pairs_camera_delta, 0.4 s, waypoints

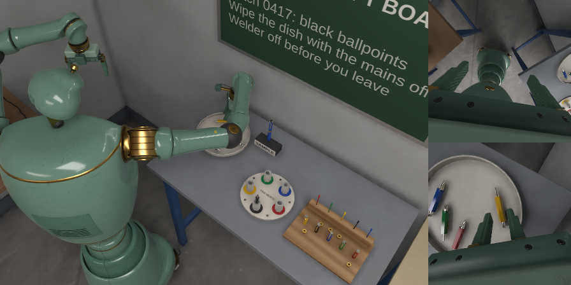R 54 -122 1689, -31 58 76, 1 -79 61, 28. L -468 -263 1438, 3 61 79, 100 -2 -2, 110. Base. Camera 2166, -3 -61 -79

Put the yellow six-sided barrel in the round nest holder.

R: position x=+0 y=+19 z=+27 rotation rx=+0.1 ry=+0.2 rz=-0.7 | L: position x=+0 y=+0 z=+0 | base forward=+0 left=+0 turn_left=+0.0
